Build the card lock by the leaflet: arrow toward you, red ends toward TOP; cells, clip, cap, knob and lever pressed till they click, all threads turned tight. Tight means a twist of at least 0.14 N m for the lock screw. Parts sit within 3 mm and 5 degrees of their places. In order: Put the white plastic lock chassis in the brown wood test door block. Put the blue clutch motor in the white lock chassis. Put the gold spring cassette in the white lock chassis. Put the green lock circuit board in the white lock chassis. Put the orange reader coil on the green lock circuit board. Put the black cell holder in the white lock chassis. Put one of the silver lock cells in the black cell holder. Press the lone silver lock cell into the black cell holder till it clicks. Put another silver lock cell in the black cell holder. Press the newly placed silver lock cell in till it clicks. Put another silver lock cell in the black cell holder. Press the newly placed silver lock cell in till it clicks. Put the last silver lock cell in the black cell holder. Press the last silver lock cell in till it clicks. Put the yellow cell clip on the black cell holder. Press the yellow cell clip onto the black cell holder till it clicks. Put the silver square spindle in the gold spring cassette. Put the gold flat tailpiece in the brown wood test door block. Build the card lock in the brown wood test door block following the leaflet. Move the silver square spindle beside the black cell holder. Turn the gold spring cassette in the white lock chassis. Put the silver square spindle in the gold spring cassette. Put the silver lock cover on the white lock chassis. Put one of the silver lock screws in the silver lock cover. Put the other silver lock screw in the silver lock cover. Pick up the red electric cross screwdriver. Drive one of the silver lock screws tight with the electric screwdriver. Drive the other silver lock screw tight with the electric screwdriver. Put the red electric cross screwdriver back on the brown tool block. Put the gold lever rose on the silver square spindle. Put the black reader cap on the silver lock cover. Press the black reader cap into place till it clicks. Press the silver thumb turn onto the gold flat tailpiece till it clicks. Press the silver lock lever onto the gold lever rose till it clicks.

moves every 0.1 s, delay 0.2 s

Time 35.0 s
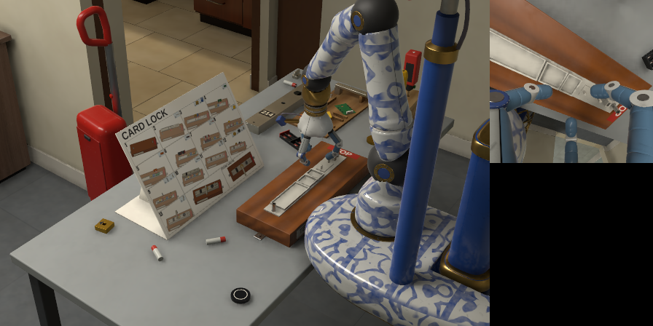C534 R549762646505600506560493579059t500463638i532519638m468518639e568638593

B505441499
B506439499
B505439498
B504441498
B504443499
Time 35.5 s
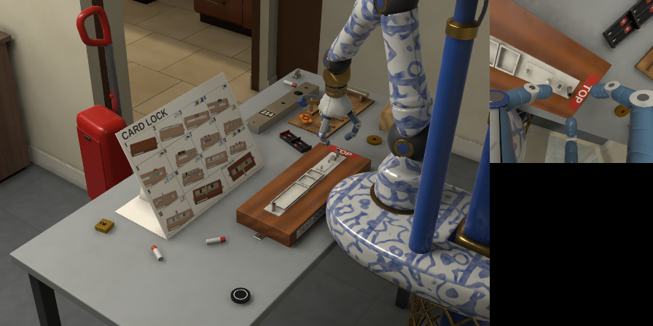C534 R567762674505600505561493579059t500463638i532519638m468518639e584638619

B505448499
B504453499
B503460499
B503467500
B502477499
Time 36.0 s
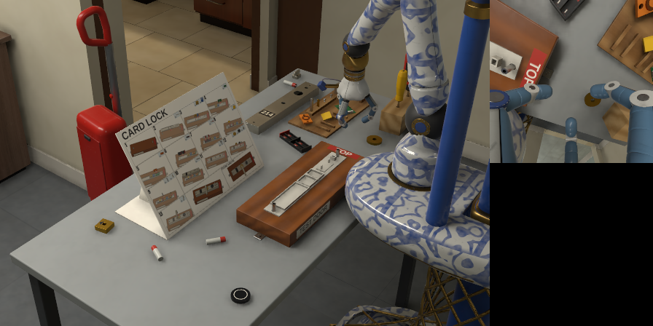C534 R580762694505600505561493579059t500463638i532519638m468518639e598638641

B501485500
hold
hold
hold
hold
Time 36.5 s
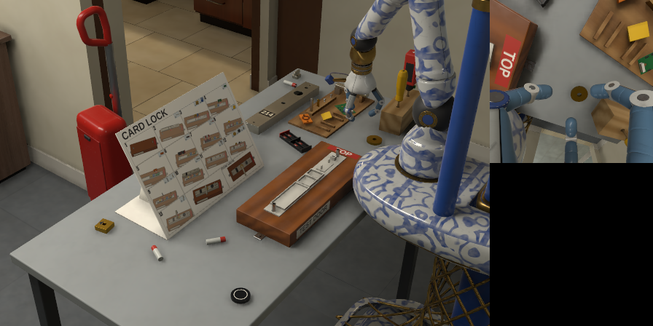C534 R584762700505600505561493579059t500463638i532519638m468518639e602638646

hold
hold
R498500500t500501500i499500499m501500499
R488502502500501500500t500505496i495497494m506497494
R475504504500503500500t500511494i490494494m510495494
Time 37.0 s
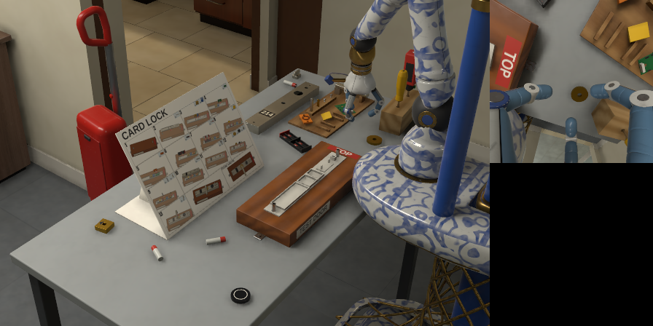C534 R584762700505600505561493579058t500463638i532519638m468518638e602638646

R461506506499505500500t500502500i497498500m503499500
R452508506499506501500t500497502i500500499m500500499
R447509507500508501500t500501499i497498499m503498499
R446509507500509502500t500502497i499499498m501499498
R445509508499510502500t500503497i497498499m502499499
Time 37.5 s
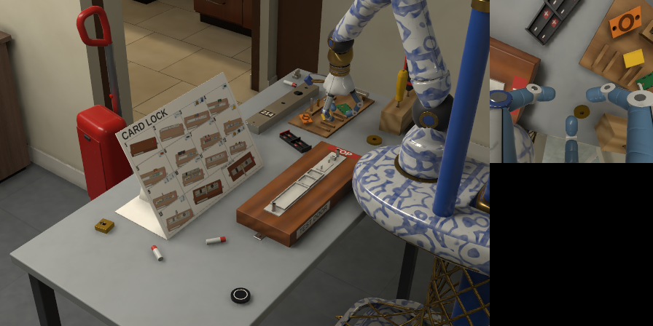C534 R561766703505600504569493572044t500469635i525515633m475515634e588643651

R444509508499510502500t500502499i498499499m502499499
R444509508499511502500
R445509508500511502500t500502500
R445508508500511502500t500502500
R445508508500511503500t500504498i496498498m504498498
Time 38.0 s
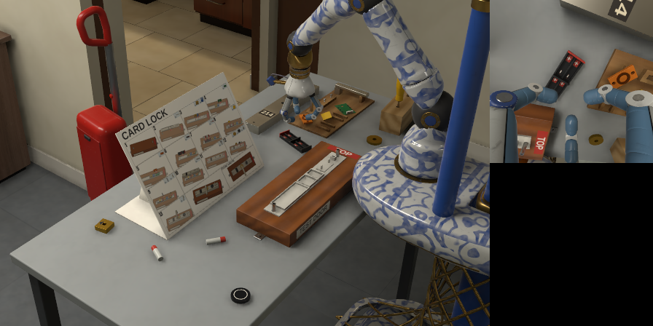C534 R535771707504600502581496559039t500472633i523513632m477513633e569655655

R445509508500511503500t500502500i499500500m500499500
R445509508500511502500t500502499i498498499m502498499
R445509508500510502500t500500501i501501501m499501501
R444510509500510502500m499501501
R447510509500508502500
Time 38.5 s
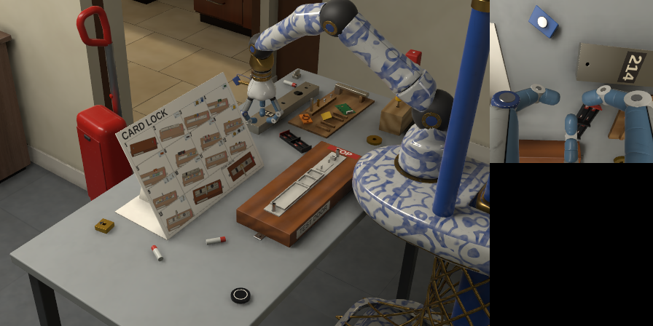C534 R506775711502600500590498542033t500475632i521512632m479512632e554672659

R451511508500507502500
R463512506
R475512505501503502500i501500500
R487508503
hold
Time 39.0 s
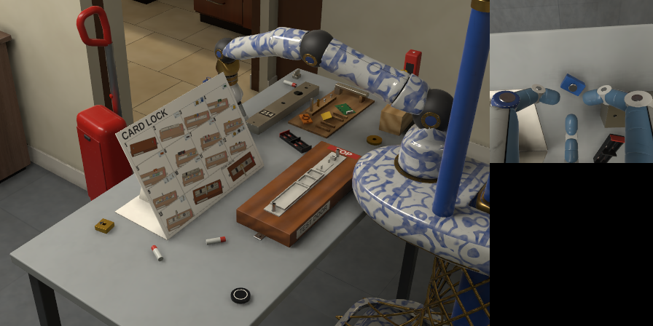C534 R485782714501600500594499533035t500474633i522513632m478513633e545695665

hold
hold
hold
hold
R501499501
hold
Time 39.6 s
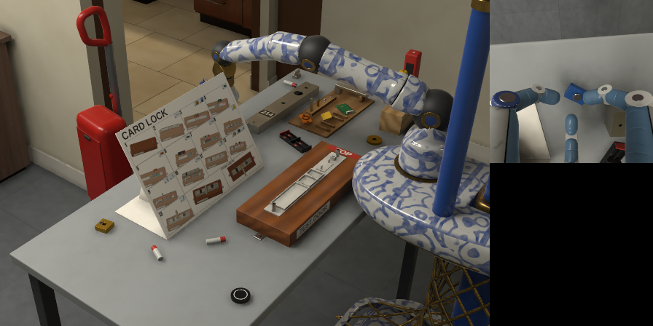C534 R484782715500600500595500532036t500474633i522513632m478513633e545696665

R501500501
R501500500
hold
R500501500
R500507501
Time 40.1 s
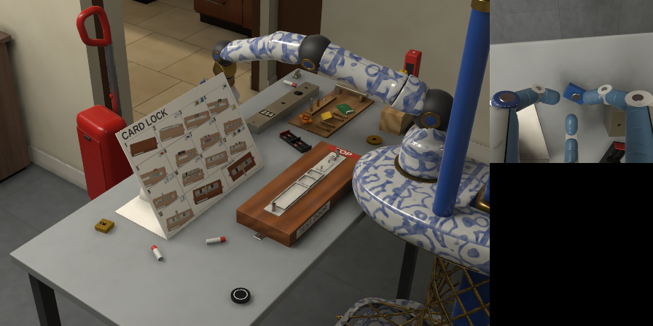C534 R484782715500600500595500532036t500474633i522513632m478513633e545696665

R501514502
R501518502
R500516501
R500510500
hold
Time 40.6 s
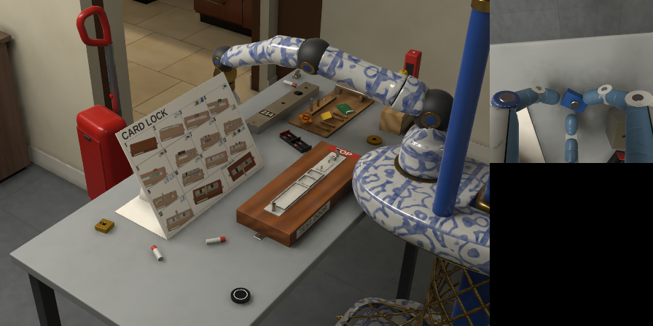C534 R484789715500600500595500532036t500474633i522513632m478513633e544700666

hold
Rt500503500i498499500m502498500
Rt500505500i496498500m504497500
Rt500505500
Rt500504500i496498500m505498500
Rt500503500i496497500m505498500
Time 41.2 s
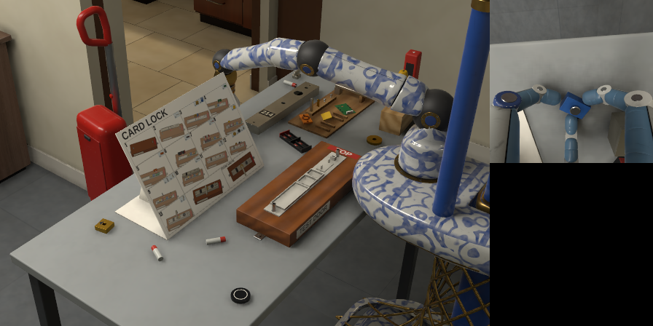C534 R484790715500600500595500532030t500478633i520512632m480511633e544700666

Rt500503500i501500500m500501500
Rt500499499i498499499m502499498
Rt500501498i495498497m505497497
Rt500503497i492496495m508495495
Ri492496495m508496495
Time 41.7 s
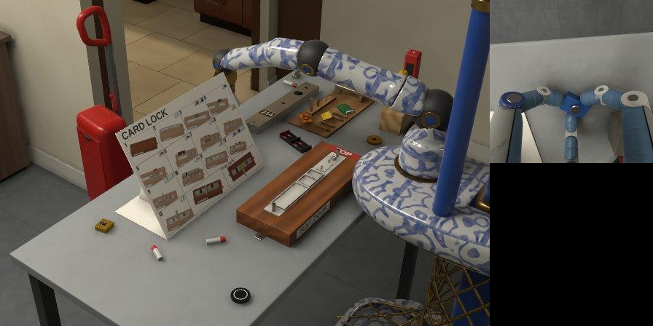C534 R484790715500600500595500532026t500480632i519510633m482510633e544700666

hold
R500499500
R500497500
R500493500i491498496
R500488500m509497496
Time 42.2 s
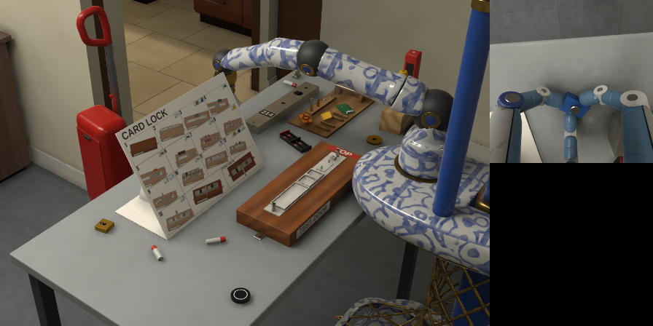C534 R484789715500600500595500532025t500481631i519510632m482509632e544700666

R500485500
R501486500
R501492500m509497495
hold
hold
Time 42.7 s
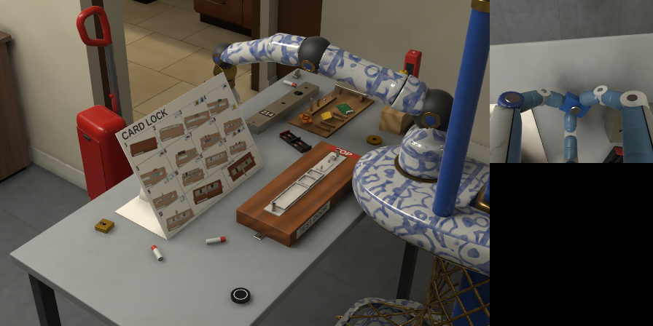C534 R484784715500600500595500532024t500481631i519510632m482509633e545696666

R500499500
R501497500499499500500t500502499
R505488500499496500500
R512480501500493500500i491498495
R523482501500484500500
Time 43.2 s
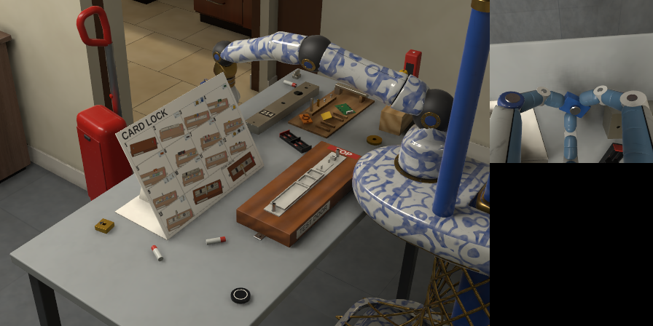C534 R485782716500600499594500535024t500481631i519510632m482509633e545695666

R532490501500476500500m510498494
R536495501500472499500
R534497501500472499500
R531498501500471499500t500502500
R529498502500471499500
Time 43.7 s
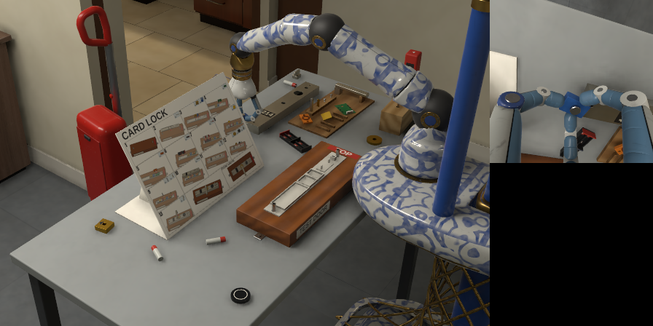C534 R502776716500600500569500572025t500481631i519510632m482509633e553678664

R528498502500471499500
R527498501500472499500
R525499501500472500500
R524498501500471500500
R524498502500472500500
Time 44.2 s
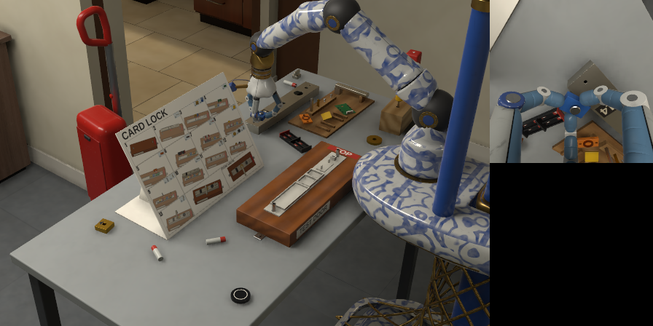C534 R514776716500600501529499596025t500481632i519510632m482509633e562668666

R524498501501472499500
R523499500500472499500
R522499500500471499500
R522498500500471500500
R522498499500472500500
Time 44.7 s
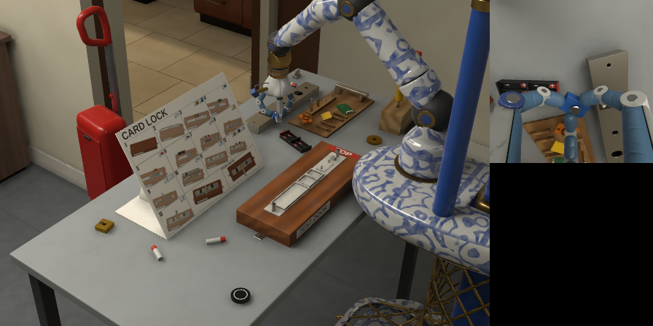C534 R526775717499600501478498598025t500481632i519510632m482509633e571661669

R521498498500472500500t500501499i490498495
R521499497500471500500
R521499496500472500500
R521498495500472500500
R519498494500472500500
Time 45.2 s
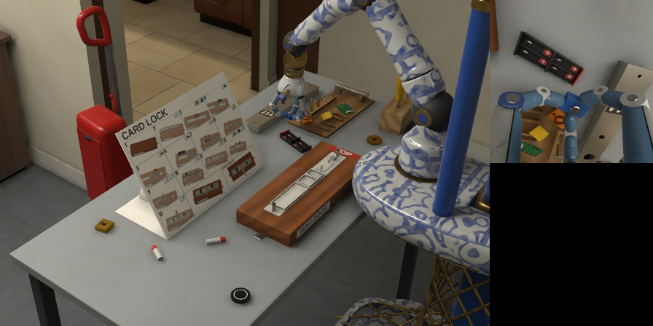C534 R537774715498600501433497574025t500481632i519510632m482509633e580656671

R518498493500471500500
R517498491500471500500t500501500
R517498489500472500500
R515498487500472500500
R514498486500472500500
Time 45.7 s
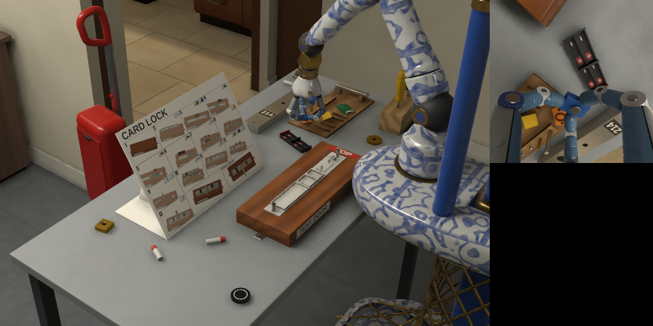C534 R547773711496600501405496531025t500481632i519510632m482509633e589651671

R513498485500472500500
R512498484500472500500
R509498483500471500500
R506499482500472500500
R505499481499472499500
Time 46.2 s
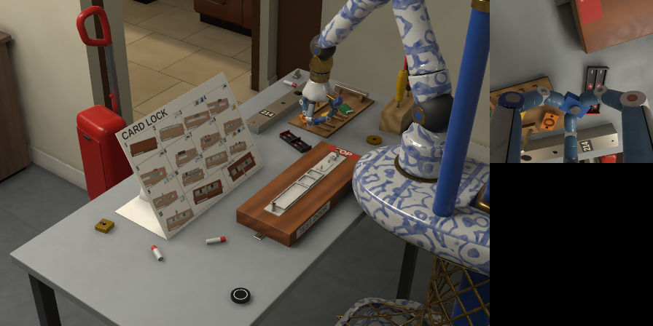C534 R553772703496600499402496480025t500481632i519510632m482509633e596647669

R505498480499472499500
R503498480499471500500
R501499480500472500500
R500499479500472500500
R499498478499472500500m511498494
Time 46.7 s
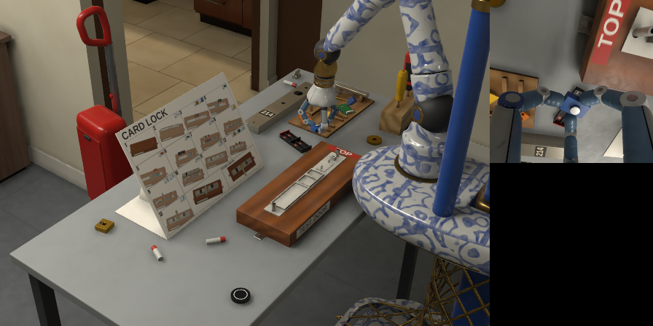C534 R555772692497600497425496434025t500481632i519510632m482509633e600645667

R499498478499471500500
R498499479499472500500
R496499479499472500500
R496498478499472500500
R496498477499471500500
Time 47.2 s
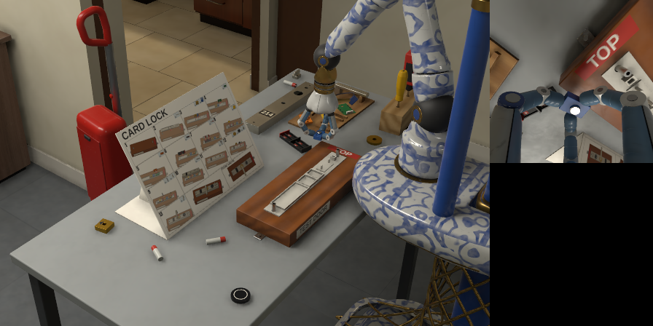C534 R554771681498600495467495406025t500481632i519510632m482509633e601644665

R496499477499472500500
R495499476499472500500t500501500
R495499475500472500500
R495498474500472501500e499500500
R495498473499472500500e499501501
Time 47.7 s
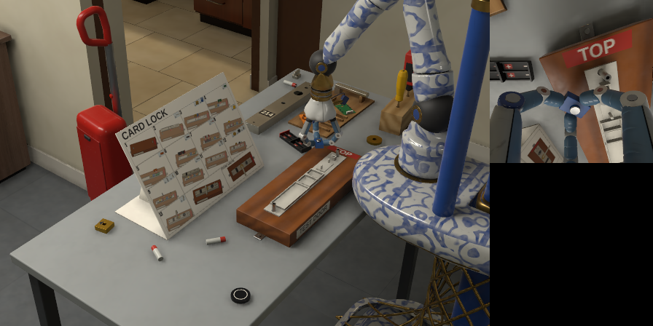C534 R551770669501600494518494402025t500480633i519510632m482509633e600643663

R495498472499471500500e496501500
R494498470499471500500
R493498466499471500500
R493500465499473500500
R494504469499479500500i490499495
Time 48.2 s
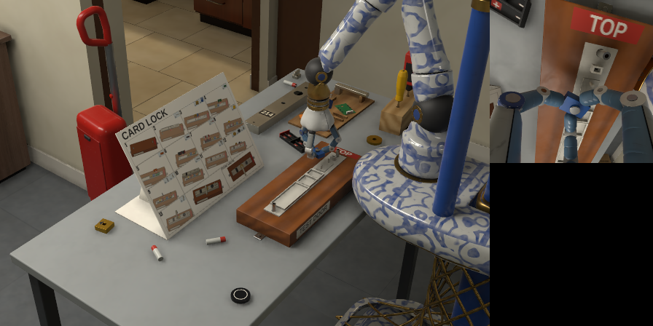C534 R548769651504600495568494427025t500480633i519510632m482509633e597644662

R495508476499485500500
R497507486500492500500m511499494
Rt500503497i492496496m508497495
R501500500
hold
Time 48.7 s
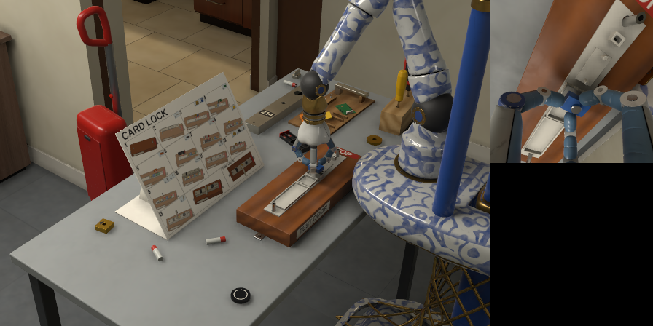C534 R546772643505600496581494441024t500482632i519510632m482509633e591646662

Rt500502499
R500502500499500500500
R499504500498500500500
R499506500t500501500i493499496m507498497
R499506500499500500500
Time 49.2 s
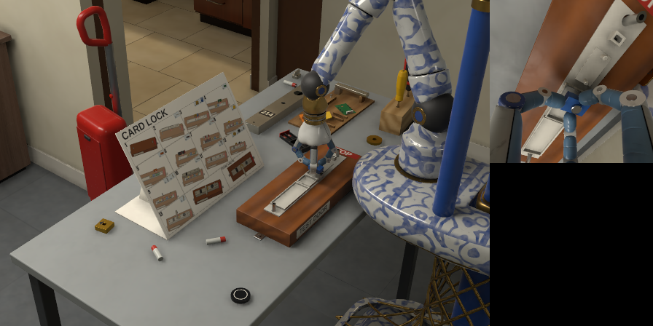C534 R546773643505600494581493441023t500482631i519509633m482508632e591646663

R500506500
R500506500
Rm508499496
Ri493498496
R500500500
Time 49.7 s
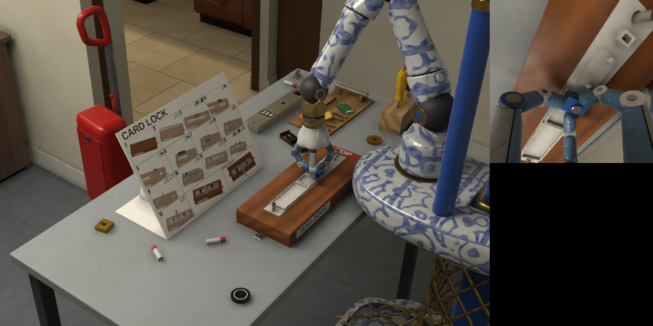C534 R546776643505600493581492441023t500482631i519509632m482508632e588648665

Ri492498496
Ri494499497m506499497
Rt500501500i498500499m502500499
Rt500499500i501500500m499500500
Rt500498500i501501500m499501500
Rt500497500i502501500m498501500
Rt500494500i504503500m496503500
Rt500494501i503502500m496504500
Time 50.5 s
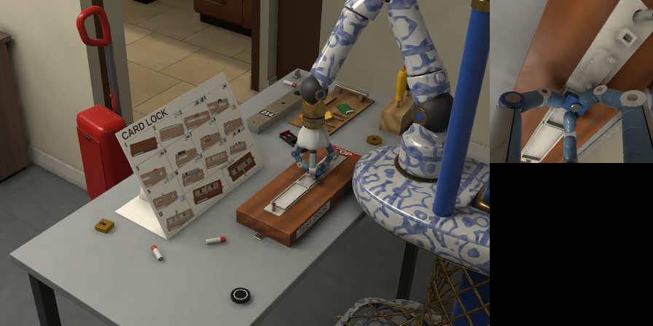C534 R546776643505600494581492441026t500481631i520510632m481509632e588648665

Ri502502500m498503500
Rm499502500
Ri500501500
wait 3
R500491500
R500482500
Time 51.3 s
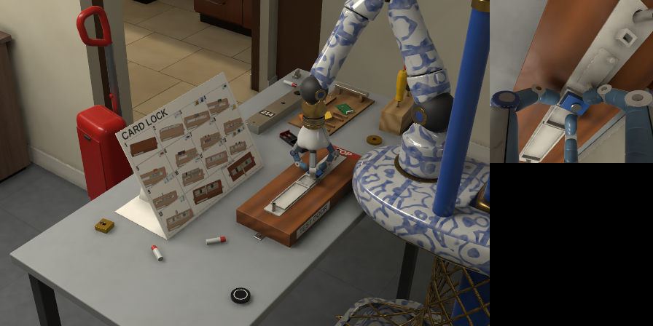C534 R546776643505600494581492441036t500474632i522513632m478512633e588648665

R501479500
R501481500
R500484500
R500487500
R500492500
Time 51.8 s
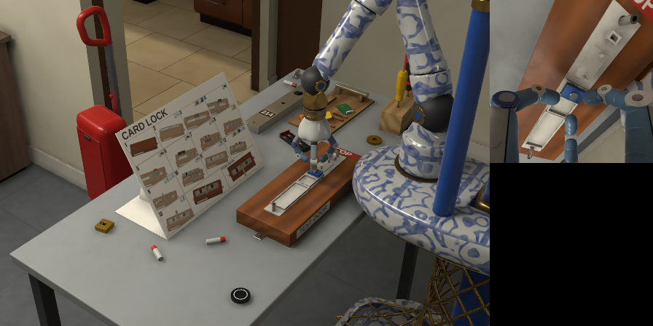C534 R546767643505600494581493441036t500474632i522513632m478512633e596644661

hold
hold
hold
hold
B499502500
B499504499
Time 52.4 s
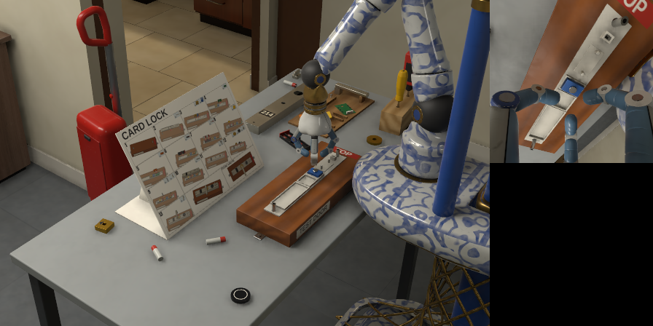C534 R546765643505600493581492441036t500474632i522513632m478512633e598643660

B498506498
B497509498
B496511498
B496513498
B495515497
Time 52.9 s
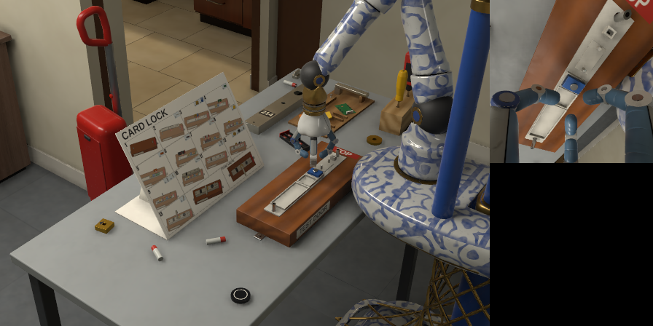C534 R545765640505600493580492441036t500474632i522513632m478512633e597643657

B494518497
R500500500 B493520496
B492522496
B492524495
B491526495
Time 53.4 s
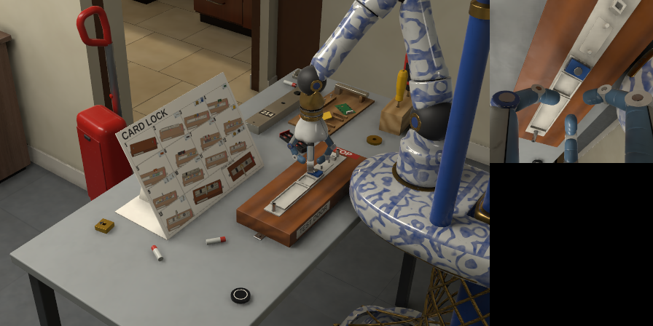C534 R542765632505600493580492440036t500474632i522513632m478512633e594643648

B491528495
B490530495
B489532494
B488533493
B488535493
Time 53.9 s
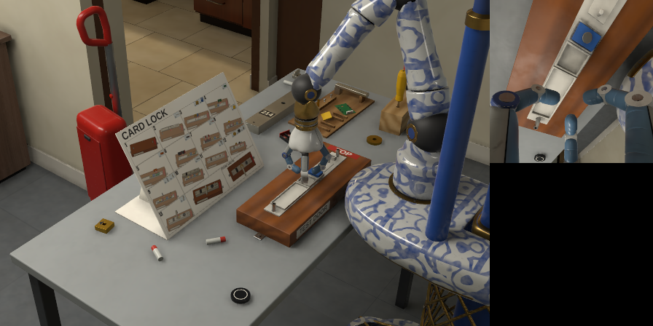C534 R537765618505600493579492439036t500474632i522513632m478512633e589643634

B488537493
B488538493
B487540492
B486540492
B485542492
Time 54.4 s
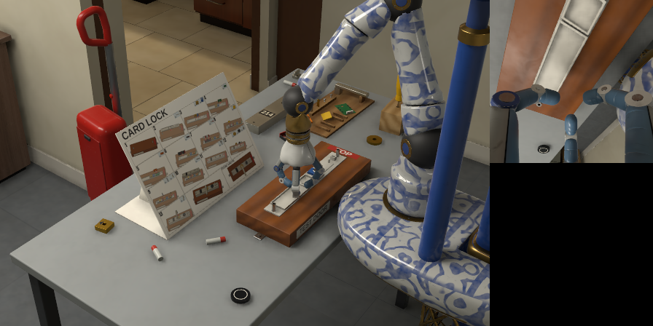C534 R530765601504600493577492436036t500474632i522513632m478512633e583643616

B486543492
B485545492
B485546491
B484547491
B484547491
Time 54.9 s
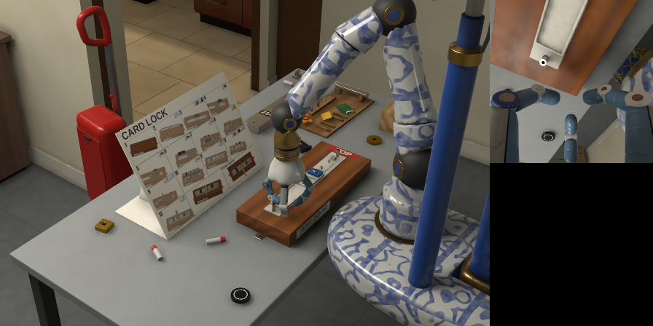C534 R523765584504600493575492434036t500474632i522513632m478512633e575643595

B484547491
B484548491
B484549491
B484549491
B484549490
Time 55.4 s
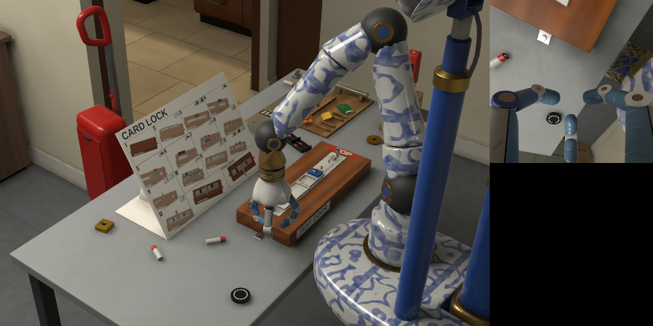C534 R512765561504600493573492432036t500474632i522513632m478512633e565643572

B484549490
B483550491
B484548491
B484549491
B484549490
